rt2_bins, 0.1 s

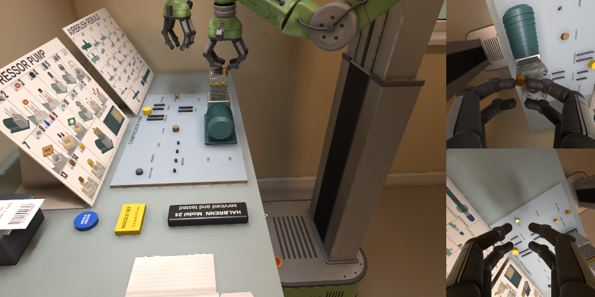R 493 -255 1010, 0 0 -100, -87 49 0, 26, tips 18 -21 147, 18 21 147, -18 21 147, -18 -21 147. L 338 -21 998, -3 -12 -99, 96 -26 0, 13, tips 19 15 130, 18 -14 130, -18 -14 130, -18 15 131. Base. Camera 389 846 1278, -4 -83 -55, -100 5 0

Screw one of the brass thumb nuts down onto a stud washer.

0 128 128 128 128 128 128 202 128 128 128 128 128 128 128 128 128 128 128 128 130 129 128 128 128 171 227 128 128 128 128 128 128 128 128 128 128 128 128 128 128 128
